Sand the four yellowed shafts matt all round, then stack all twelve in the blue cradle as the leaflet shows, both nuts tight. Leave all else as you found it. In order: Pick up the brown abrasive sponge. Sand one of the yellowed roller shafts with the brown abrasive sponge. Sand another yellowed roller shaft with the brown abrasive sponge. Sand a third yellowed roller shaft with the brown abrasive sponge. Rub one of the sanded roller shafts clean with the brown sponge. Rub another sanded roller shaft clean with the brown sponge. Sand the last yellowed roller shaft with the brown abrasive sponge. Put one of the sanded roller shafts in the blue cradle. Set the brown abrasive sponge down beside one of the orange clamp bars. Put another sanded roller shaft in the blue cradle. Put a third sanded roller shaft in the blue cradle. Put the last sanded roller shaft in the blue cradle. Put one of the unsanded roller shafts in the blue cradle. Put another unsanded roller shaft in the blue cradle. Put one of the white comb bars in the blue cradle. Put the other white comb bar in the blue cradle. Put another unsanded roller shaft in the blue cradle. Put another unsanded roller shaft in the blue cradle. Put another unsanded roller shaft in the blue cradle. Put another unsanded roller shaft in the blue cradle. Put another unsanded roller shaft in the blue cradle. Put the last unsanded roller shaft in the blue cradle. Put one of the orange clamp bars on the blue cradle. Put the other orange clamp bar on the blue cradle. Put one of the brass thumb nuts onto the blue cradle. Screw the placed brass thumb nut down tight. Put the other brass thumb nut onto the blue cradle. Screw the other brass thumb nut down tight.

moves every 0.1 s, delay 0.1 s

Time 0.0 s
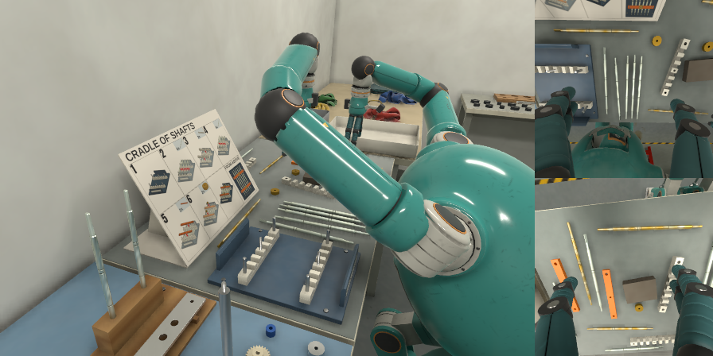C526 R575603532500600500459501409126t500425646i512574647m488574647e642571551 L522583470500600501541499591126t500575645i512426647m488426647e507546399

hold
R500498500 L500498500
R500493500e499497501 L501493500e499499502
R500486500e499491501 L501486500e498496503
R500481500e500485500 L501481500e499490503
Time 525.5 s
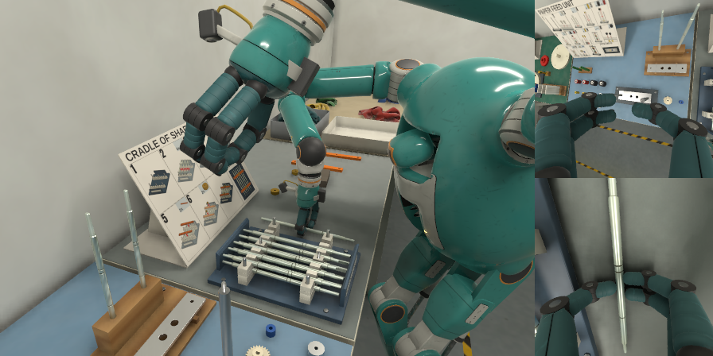C526 R529641452500600500540500592008t500482629i512506631m488508630e520556521 L488538327451585483529535589019t500518629i512483631m488483630e588510328

Rt500509496i500495497m500496497
Rt500516491i500489493m500491494
Rt500520487i500485489m500486491
Rt500517489i500484489
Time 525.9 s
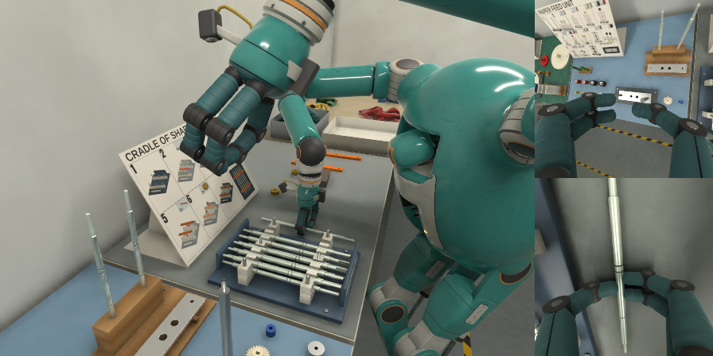C526 R529641452500600500540500592004t500485628i512506630m488506629e520556521 L488539327451585483529535589019t500518629i512483631m488483630e588510328

Rt500518489i500483490m500486492
Ri500483489m500485491
hold
Rt500518488
hold
R500498500
R500494500
R500485500
R499474499499503500500
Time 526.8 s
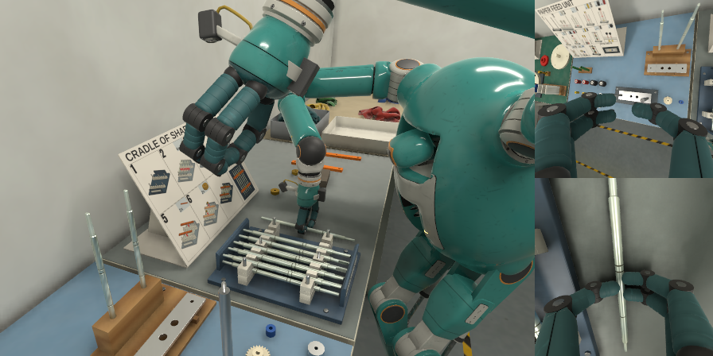C526 R529640452500600500539499592002t500486629i512506631m488506630e520555522 L488539327451585483529535589019t500518629i512483631m488483630e588510328

R498460495498516501500
R497451491497531501500
R496449488496540500500
R496451487495544499500e502473500
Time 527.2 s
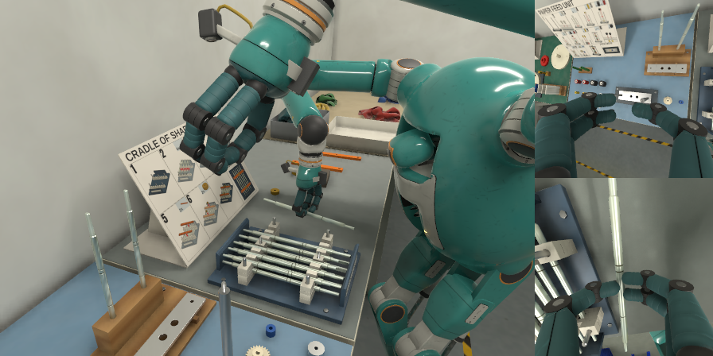C526 R528622449499600497566503575002t500486629i512506631m488506630e520545524 L488538327451585483529535589019t500518629i512483631m488483630e588510328

R496460487494545499500e502477499
R496470487494546499500e501484498
R496483487494546497500e500493496
R495491487494546497500e500497496
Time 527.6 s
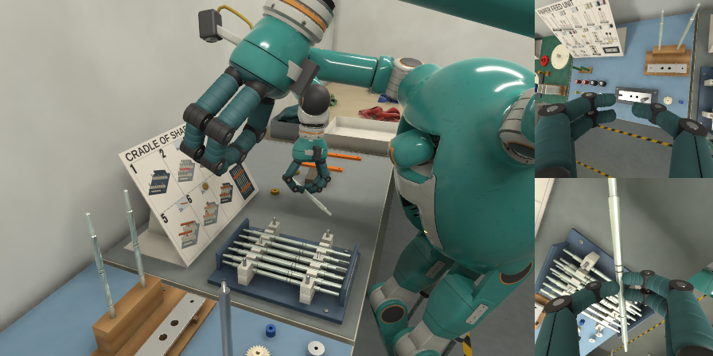C526 R527608444497600492597505525002t500486629i512506631m488506630e521538523 L488539327451585483529535589019t500518629i512483631m488483630e588510328

R496497487493545496500e500500496
R497500488493545496500e499502496
R496501488493545495500e498503496
R496500487492545494500e499503496
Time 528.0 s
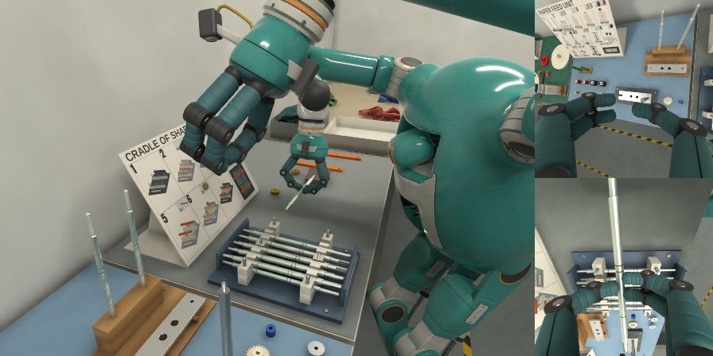C526 R525605438494599485587498451002t500486629i512506631m488506630e520538521 L488539327451585483529535589019t500518629i512483631m488483630e587510328

R496503488492544494500e499505496
R496507488492544493500e499508496
R496514488491545492500e498514496
R496517488491544492500e498516496
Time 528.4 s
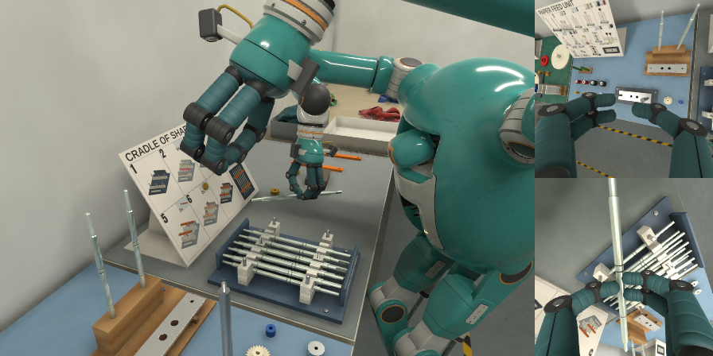C526 R523608432492597478537483409002t500486629i512506631m488506630e520542519 L488538327451585483529535589019t500518629i512483631m488483630e588510328

R497522489491542491500e498521496
R496522490492539491500e499522496
R498518492493529493500e499517497
R499511495496519496500
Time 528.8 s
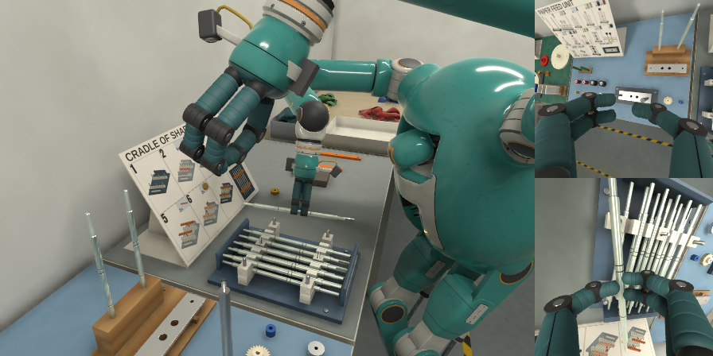C526 R522617427490596473476471407002t500486629i512506631m488506630e519550517 L488538327451585483529535589019t500518629i512483631m488483630e588510328

R499505498498509498500
hold
hold
hold
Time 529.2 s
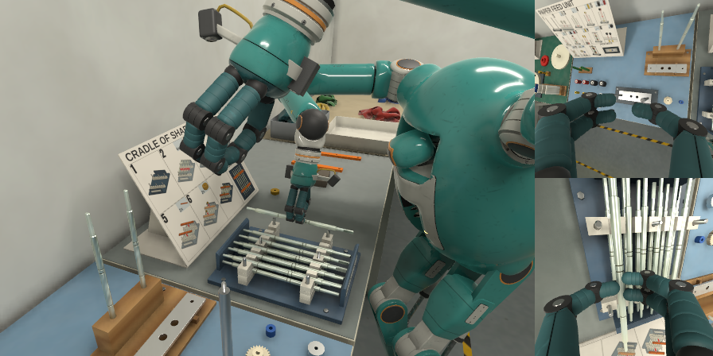C526 R521619426489595471464469412002t500486629i512506631m488506630e519552517 L488538327451585483529535589019t500518629i512483631m488483630e588510328

hold
R501505499
R501512498
R502518498499499499500
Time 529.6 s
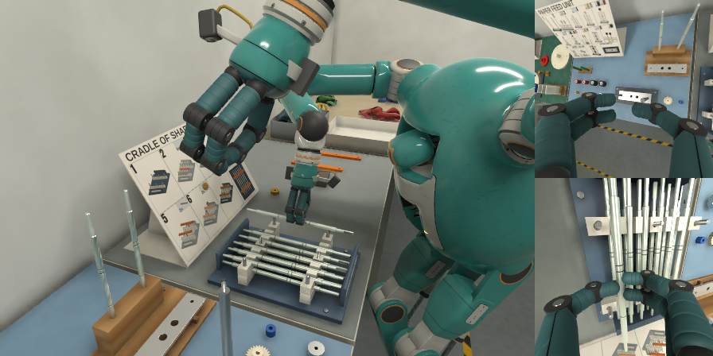C526 R521620426489595471465469412002t500486629i512506631m488506630e519552517 L488538327451585483529535589019t500518629i512483631m488483630e588510328

R501521498
R500518499499499500500
R501513500
R501509500
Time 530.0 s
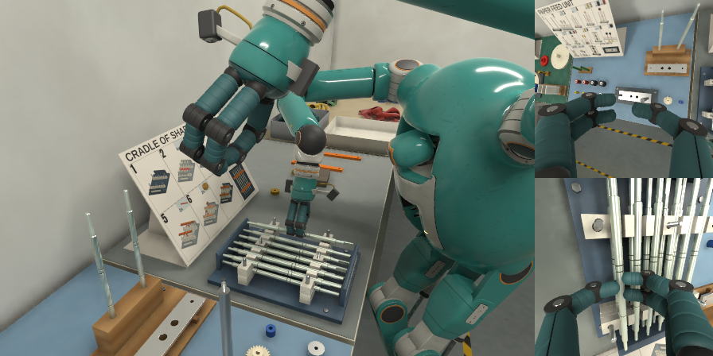C526 R522628425490595470466468412002t500486629i512506630m488506630e519559516 L488538327451585483529535589019t500518629i512483631m488483630e588510328

R501507501
R501507501
hold
Rt500517489m500485489
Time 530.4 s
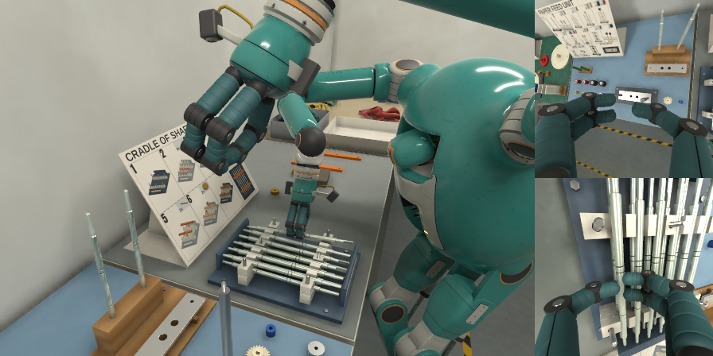C526 R522629425490595469465468412002t500487628i512506630m488506630e519559516 L488539327451585483529535589019t500518629i512483631m488483630e588510328

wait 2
R501503501
R501500501
R501493501
R500485500
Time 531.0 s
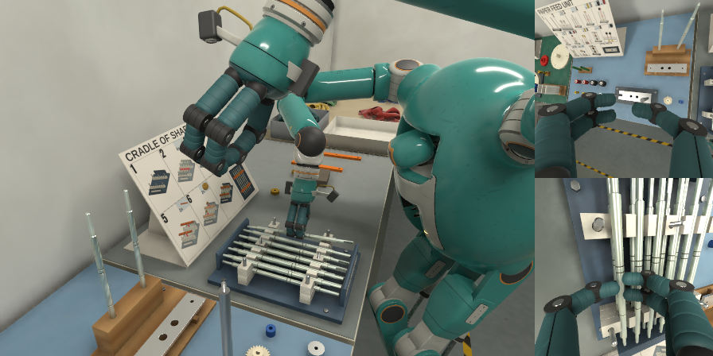C526 R522628425491595470465468412002t500486629i512506630m488506630e519558516 L488539327451585483529535589019t500518629i512483631m488483630e587510328

R500480500
R500480500
R500485499
R500491500
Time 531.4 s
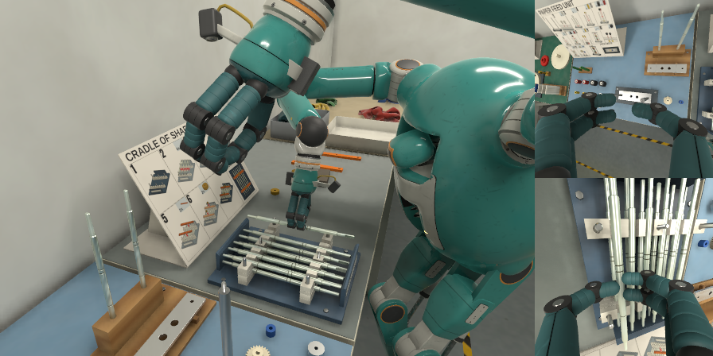C526 R522621425490595470466468412002t500486629i512505630m488506630e519554517 L488538327451585483529535589019t500518629i512483631m488483630e588510328

R500496500
hold
hold
hold
hold
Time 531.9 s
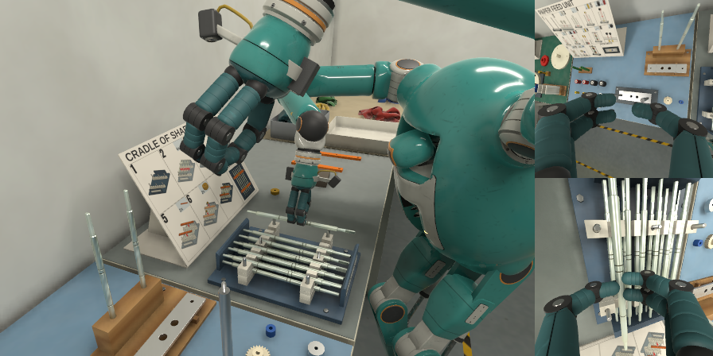C526 R522619425490595470466468412002t500486629i512505630m488506630e519554517 L488538327451585483529535589019t500518629i512483631m488483630e588510328

R500505500501501500500
R499512499e500503495
R499518499501501501500
R499519500501501501500
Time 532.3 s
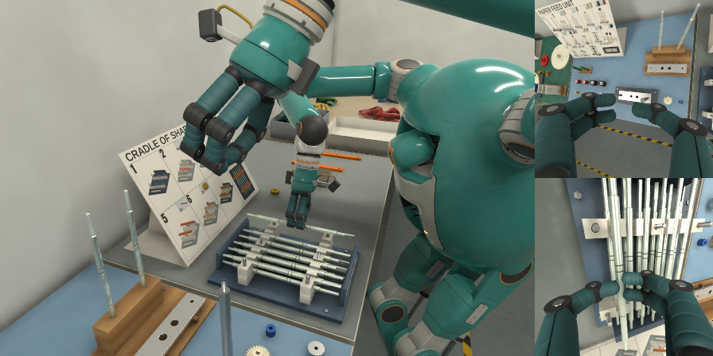C526 R521624425489595471465469412002t500486629i512505630m488506630e519555515 L488538327451585483529535589019t500518629i512483631m488483630e588510328

R500517500
R500513500
R500508500
R500505501t500517489m500484488
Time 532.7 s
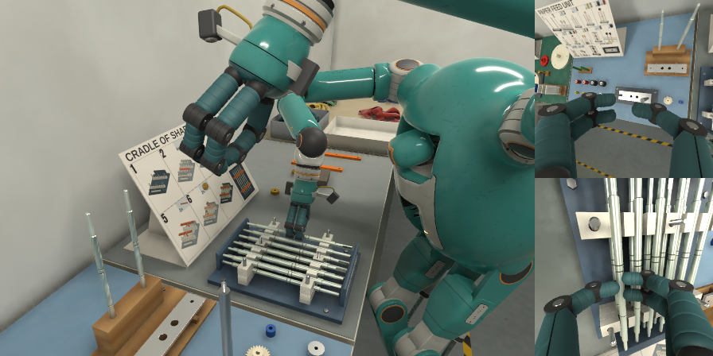C526 R521630425489595472464469412002t500486629i512505630m488506630e519559514 L488538327451585483529535589019t500518629i512483631m488483630e588510328

R500503500
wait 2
Rt500513492i500487492m500488491
Rt500505498i500495498m500495498
Rt500499500i500501500m500501500
Rt500498500i500502500m500502500
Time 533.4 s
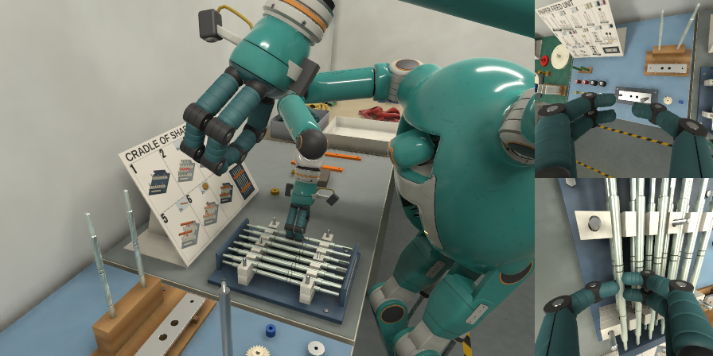C526 R521630425489595471464469412004t500485629i512506631m488506630e519559514 L488538327451585483529535589019t500518629i512483631m488483630e588510328

Rt500497500i500503500m500504500
Rt500496500i500504500m500504500
Rt500494501i500510500m500510500
Rt500496500i500511499m500508500
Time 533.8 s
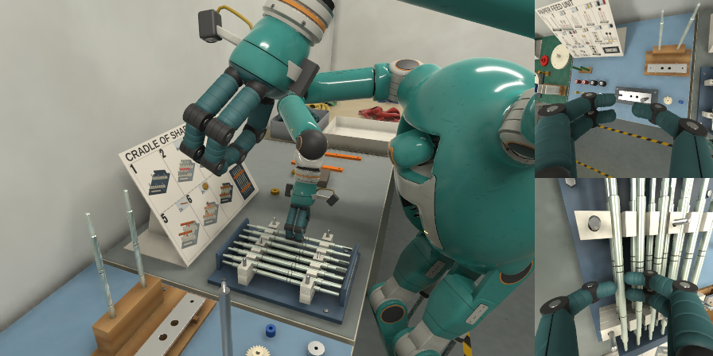C526 R521630425489595472464469412011t500482629i512509631m488510630e519559514 L488539327451585483529535589019t500518629i512483631m488483630e588510328

Rt500501500i500511499
Ri500508500
Rm500502501
Ri500503502
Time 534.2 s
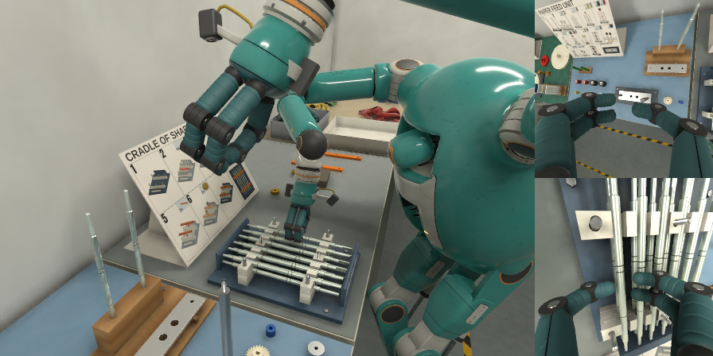C526 R521630425489595471464469412019t500482629i512520629m488516630e519559515 L488538327451585483529535589019t500518629i512483631m488483630e588510328

hold
Ri500501502
Ri500501502
R500500500m500502501
R500497501i500500502
R501491502i500500502m500501500
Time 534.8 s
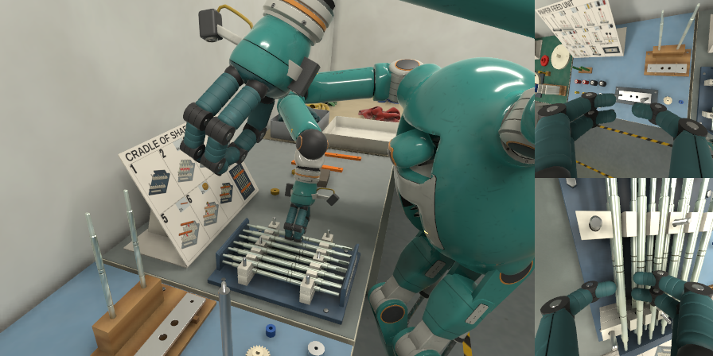C526 R521630425489595471464469412019t500482629i512519630m488517631e519559515 L488538327451585483529535589019t500518629i512483631m488483630e588510328

R502482504i500498501
R502476508t500495501i500503500m500504500
R498478520501499500500t500492501i500505499m500507500
R494485534503496500500t500493500m500506500e504482530
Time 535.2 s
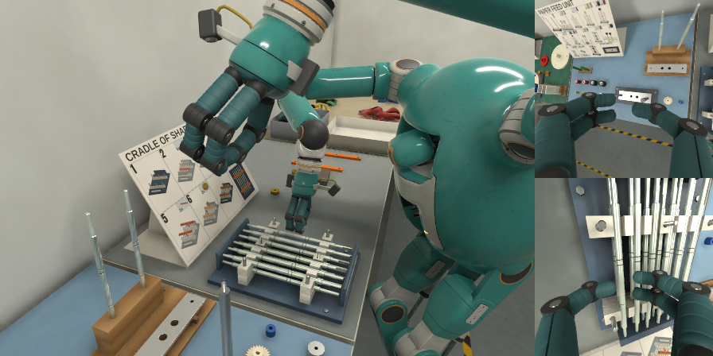C526 R522623427488595471464469412020t500481629i512519632m488518631e519555517 L488538327451585483529535589019t500518629i512483631m488483630e588510328

R492494547504494500500
R490501556505493500500
R489505560506492499500
R489506560506492499500
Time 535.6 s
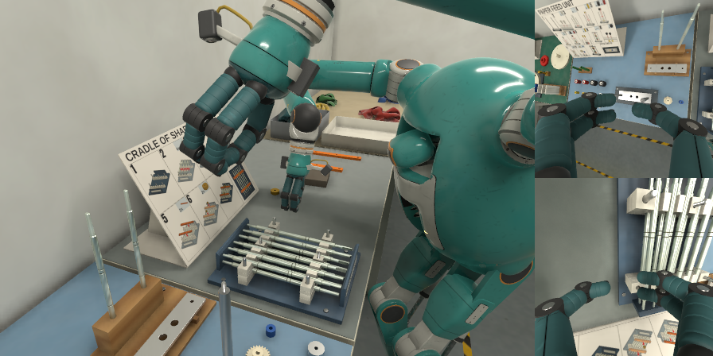C526 R518620446490596476472474408032t500475629i512524631m488524631e522549534 L488539327451585483529535589019t500518629i512483631m488483630e588510328

R489505560505493500500
R490505560505493500500e525488540
R489505560506492499500
R489505560506492499500
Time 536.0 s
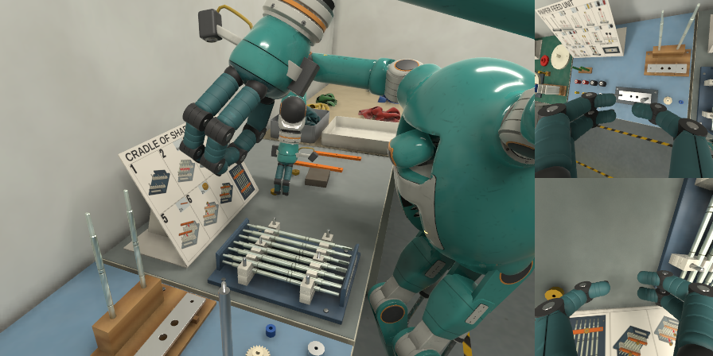C526 R513622472492598482482481403033t500474629i512524631m488524631e532546554 L488538327451585483529535589019t500518629i512483631m488483630e588510328

R489505560505492499500
R489505560505492499500
R489505560505492499500
R489505561506492499500
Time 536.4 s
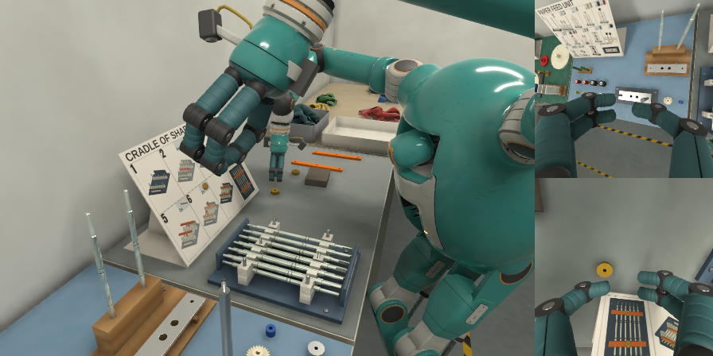C526 R508624498496599488494488401033t500474629i512524631m488524631e545542568 L488538327451585483529535589019t500518629i512483631m488483630e588510328

R490504560506492499500e522492516
R490505560505492498500e519492512
R489504558505493499500e515494509
R490503553505493499500
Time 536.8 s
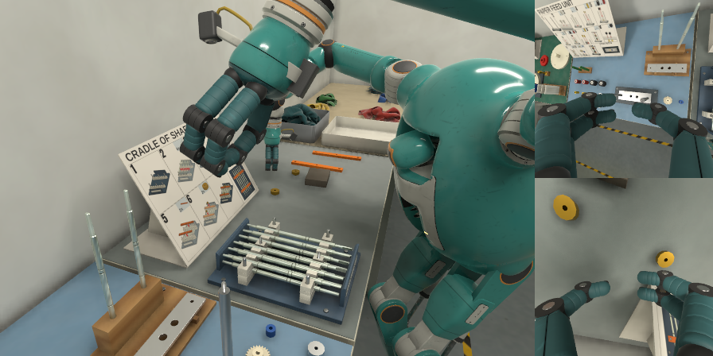C526 R503626528499600496507496400033t500474629i512524631m488524631e556538576 L488538327451585483529535589019t500518629i512483631m488483630e588510328

R495505539503494498500
R495501524502497500500
R498501511
R499500503501499500500
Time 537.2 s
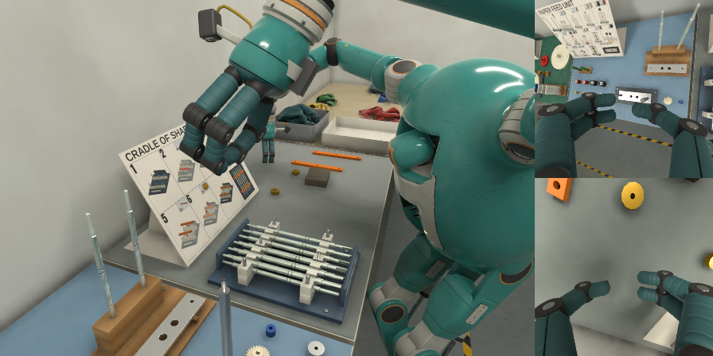C526 R500628542500600500514500401033t500474629i512524631m488524631e559538578 L488538327451585483529535589019t500518629i512483631m488483630e588510328

hold
hold
hold
hold
